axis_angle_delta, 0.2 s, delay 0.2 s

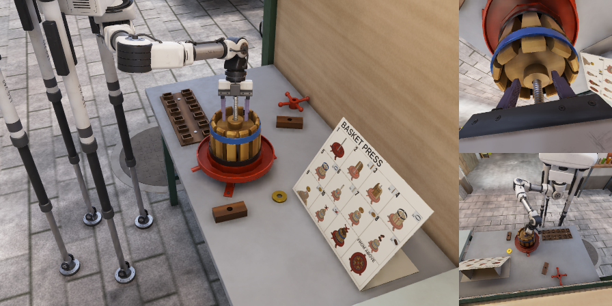R 651 -146 952, 3 -39 -92, 100 8 -1, 63. Base. Camera 782 -1337 1798, -10 76 -64, 99 12 -1

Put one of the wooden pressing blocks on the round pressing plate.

position: 0.0 -2.1 5.6; rotation: 0.30 -0.02 -0.95 6.2
base: 0.0 0.0 0.0
